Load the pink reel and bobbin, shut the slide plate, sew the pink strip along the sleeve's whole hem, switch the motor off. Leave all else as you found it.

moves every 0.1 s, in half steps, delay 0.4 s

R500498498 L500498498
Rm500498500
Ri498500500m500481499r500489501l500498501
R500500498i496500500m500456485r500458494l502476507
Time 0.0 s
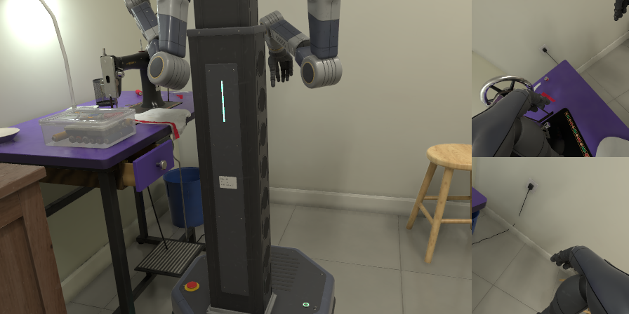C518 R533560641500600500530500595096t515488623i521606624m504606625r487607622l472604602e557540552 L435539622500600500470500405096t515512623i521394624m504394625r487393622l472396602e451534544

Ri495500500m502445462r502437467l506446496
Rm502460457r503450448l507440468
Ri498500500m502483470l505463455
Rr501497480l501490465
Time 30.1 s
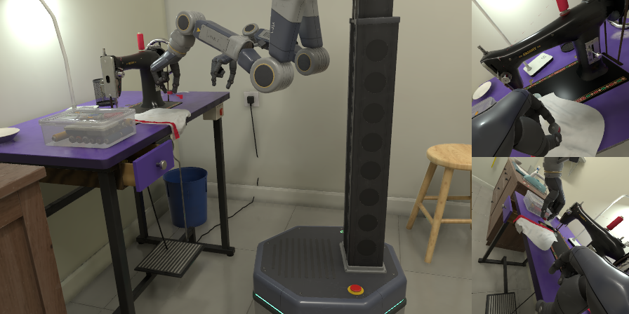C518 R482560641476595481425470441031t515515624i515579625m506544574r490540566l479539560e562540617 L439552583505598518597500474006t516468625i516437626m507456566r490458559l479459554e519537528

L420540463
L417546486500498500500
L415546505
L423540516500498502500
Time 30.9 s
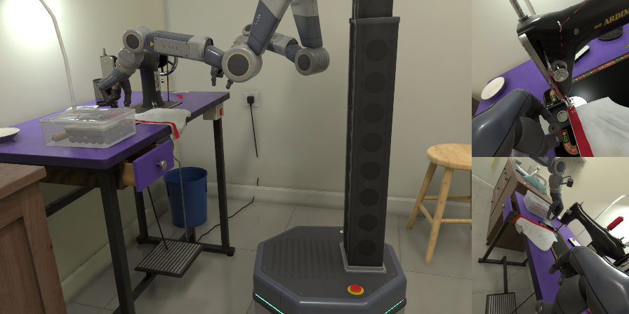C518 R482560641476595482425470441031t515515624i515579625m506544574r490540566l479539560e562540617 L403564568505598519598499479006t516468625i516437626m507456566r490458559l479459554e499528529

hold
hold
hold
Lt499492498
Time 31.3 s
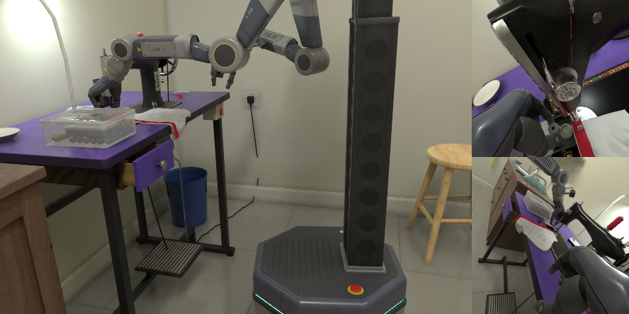C518 R482560641476595481425470441031t515515624i515579625m506544574r490540566l479539560e562540617 L397567571504598519598500479006t516468625i516437626m507456566r490458559l479459554e494524531

L502500500
hold
hold
hold
L502504502
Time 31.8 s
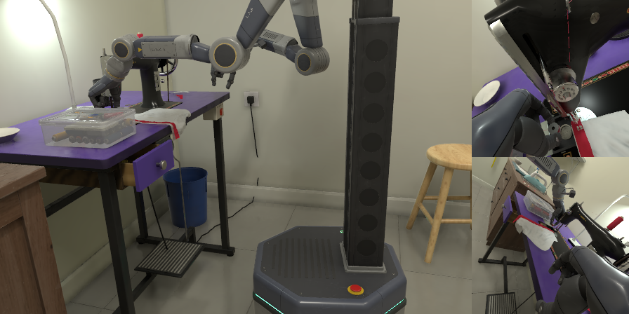C518 R482560641476595481425470441031t515515624i515579625m506544574r490540566l479539560e562540617 L397568571504598519598500479006t515468625i516437626m507456566r490458559l479459554e495524531

L503510507
L504518511
L504522511
L504522509
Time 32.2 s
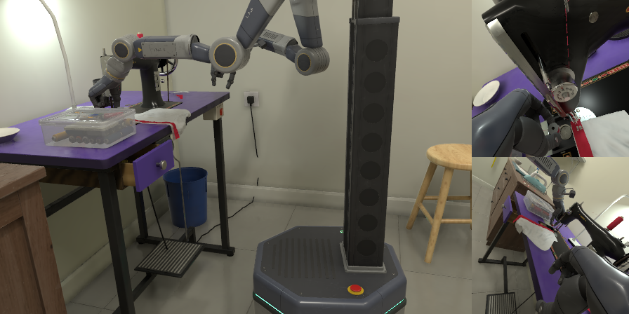C518 R482560641476595481425470441031t515515624i515579625m506544574r490540566l479539560e562540617 L397568571504598519598500479006t515468625i516437626m507456566r490458559l479459554e495524531

L503520505
L502518500
L502514500
hold
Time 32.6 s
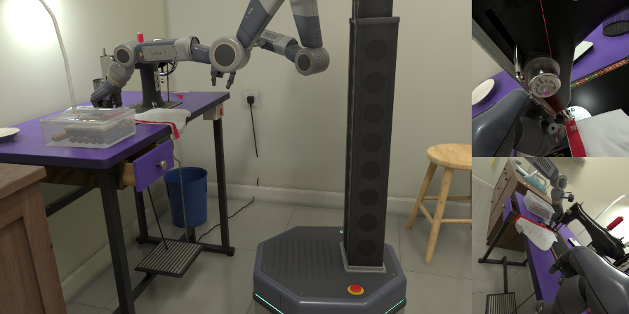C518 R482560641476595481425470441031t515515624i515579625m506544574r490540566l479539560e562540617 L398573574504598519598500479006t515468625i516437626m507456566r490458559l479459554e495524532

hold
L502500498
hold
hold
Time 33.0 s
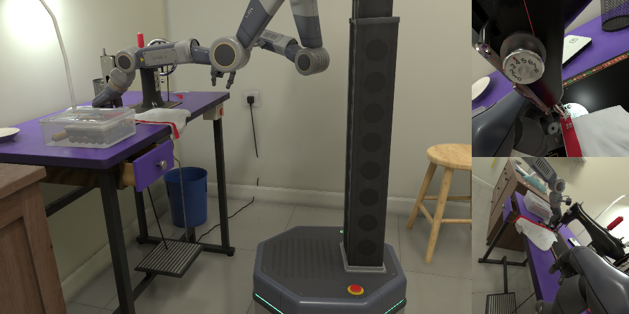C518 R482560641476595481425470441031t515515624i515579625m506544574r490540566l479539560e562540617 L398576574504598519598500479006t515468625i516437626m507456566r490458559l479459554e495524532

hold
Lt501496499i501504499
Lt500501500i500501500
Lt500502500i500498500
Lt500502500i500497500
Lt500503500i500496500
Lt500504500i500496500
Lt499505500i499495500
Lt499506500
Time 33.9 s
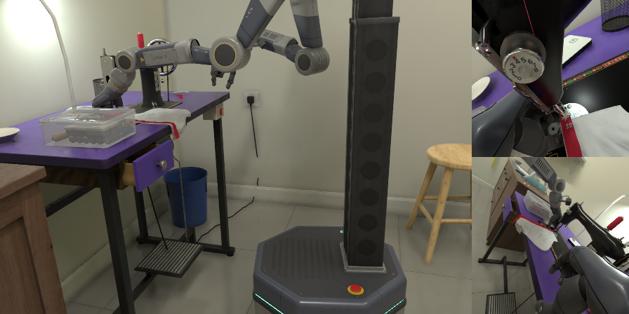C518 R482560641476595481425470441031t515515624i515579625m506544574r490540566l479539560e562540617 L398576574504598519598500479008t515470625i516436626m507456566r490458559l479459554e495524532

Lt499507501i499494501
Li499493501
Lt499508501
Lt499509501i499492501
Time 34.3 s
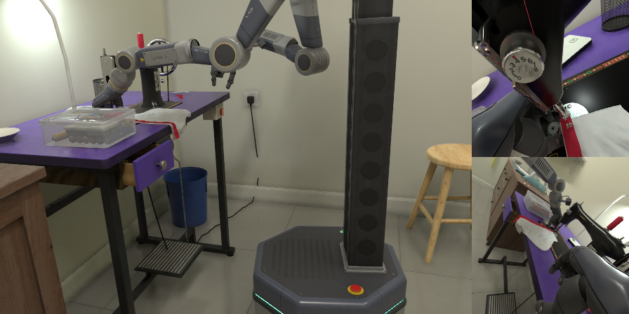C518 R482560641476595481425470441031t515515624i515579625m506544574r490540566l479539560e562540617 L398576574504598519598500479008t515469624i516436625m507456566r490458559l479459554e495524532

L502492498t499510501i499491501
L502482498
L507470497500498500500t499510501i499492501
L513460495500494502500t500505501i499496501m500500508r500501507l500502506
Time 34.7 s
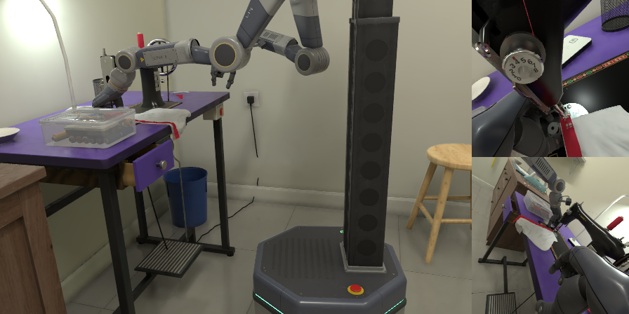C518 R482560641476595481425470441031t515515624i515579625m506544574r490540566l479539560e562540617 L398576574504598519598500479009t515470624i516435625m507456566r490458559l479459554e495524532

L529456488495488505500t501493499i501507499m500500507r500501506l500501505
L547456479492482509500t501489498i501511498m500500502r500500502l500500501
L558458476492476509500t500497500i500504500m500500502r500500502l501500501
L561460474492474509500t500498500i500503500r500500501
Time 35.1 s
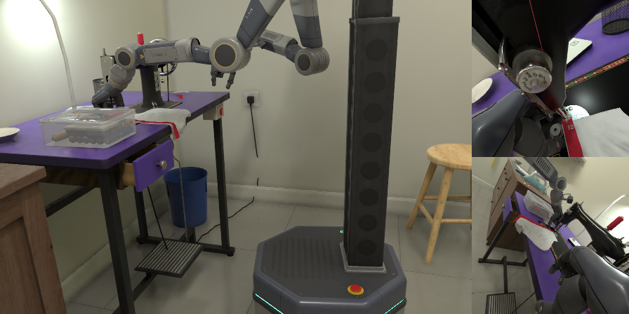C518 R482560641476595481425470441031t515515624i515579625m506544574r490540566l479539560e562540617 L399571574504598519598500480022t514478625i515427626m507456566r490459560l479460554e497525532

L552468478492480509500t500504501i500499501
L532480486495488505500t500502500i500499500r500500501l500500501
L516490493498494502500
hold
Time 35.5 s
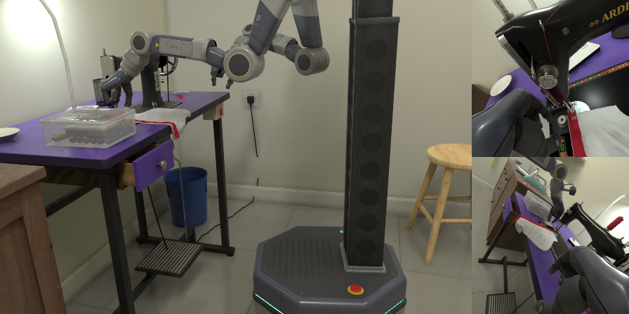C518 R482560641476595481425470441031t515515624i515579625m506544574r490540566l479539560e562540617 L409562569495599513600505495011t515471624i515434625m507457572r490459565l479461558e509533530

hold
L502498500
hold
Lt505498501i500497500m499500501
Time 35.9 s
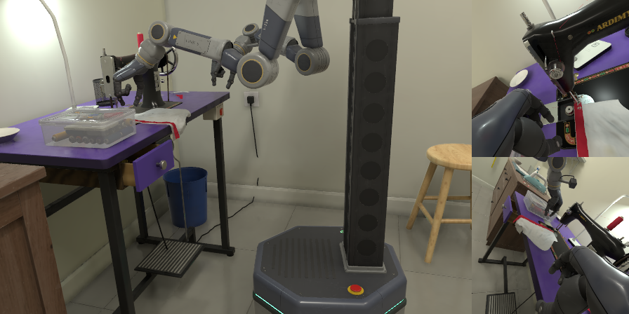C518 R482560641476595481425470441031t515515624i515579625m506544574r490540566l479539560e562540617 L415558567491599510600509504013t515474624i515433626m507457574r490459566l479461560e513535530

Lt528485497i499477500m499500514r500501504l500500501
Lt547466485i503450491m497471546r499491534l500500514
Lt545450468i508436477m497419544r494449553l493478540
Lt519443458i510453476m499399513r493405531l483435536
Lt494454464i508477484m501425485r494413500l479424511
